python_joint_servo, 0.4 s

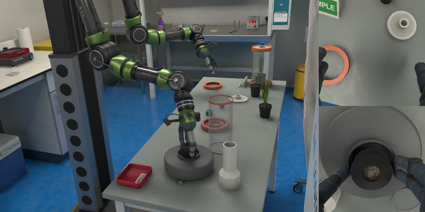R joints 14 8 75 -33 -59 -121, 528 -382 86, -1 1 -100, -47 88 1, 65, tips 0 -41 145, 12 41 146, -12 41 146. L joints 37 2 87 49 -92 49, 508 396 145, 47 3 -88, 10 -99 2, 126, tips 0 75 145, 12 -74 147, -12 -74 147. Torso joints 813. Camera 776 -1415 695, -29 88 -38, 95 29 -7
right.servo_j([0.241, 0.144, 1.309, -0.578, -1.031, -2.110])
right.gripper.move(0.065)
right.move_thumb(0.000, -0.041, 0.145)
right.move_index(0.012, 0.041, 0.146)
right.move_middle(-0.012, 0.041, 0.146)
left.servo_j([0.652, 0.039, 1.523, 0.852, -1.601, 0.847])
left.gripper.move(0.126)
left.move_thumb(0.000, 0.075, 0.145)
left.move_index(0.012, -0.074, 0.147)
left.move_middle(-0.012, -0.074, 0.147)
torso.move(0.813)

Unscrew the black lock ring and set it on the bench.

right.servo_j([0.207, 0.349, 1.025, -0.661, -1.602, -1.221])
right.gripper.move(0.066)
right.move_thumb(0.000, -0.042, 0.146)
